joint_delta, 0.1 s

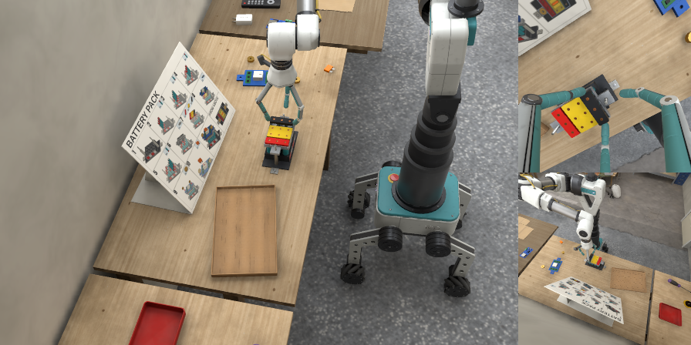R joints 115 8 -106 109 104 -72 -108, 477 128 894, 1 0 -100, -90 -43 -1, 73, tips 0 -45 199, 33 19 199, -39 24 199. Torso joints 280. Base. Camera 269 1323 2176, 15 -60 -79, -98 -17 -6

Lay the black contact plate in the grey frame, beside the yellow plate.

R497501497504494505504485t500506499i500500500m505492499 B500500500
